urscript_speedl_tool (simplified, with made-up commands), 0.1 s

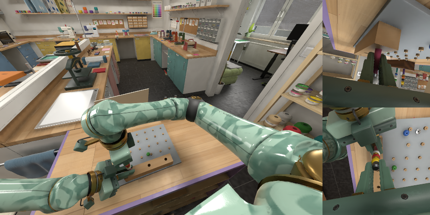R -128 390 171, 0 100 0, -49 0 87, 13. L -129 490 171, 67 57 47, -57 0 82, 10. Base. Head -25 41. Camera 553, 0 65 76, 100 0 0

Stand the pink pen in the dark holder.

right: speedl(in_tool([-0.003, -0.009, -0.006, 0.01, 0.00, 0.33]), a=5)
right: rq_move(255)
left: speedl(in_tool([0.000, 0.000, 0.000, 0.00, 0.00, 0.00]), a=5)
left: rq_move(254)
set_base([0.000, 0.000, 0.00])
set_head([0.00, 0.00])
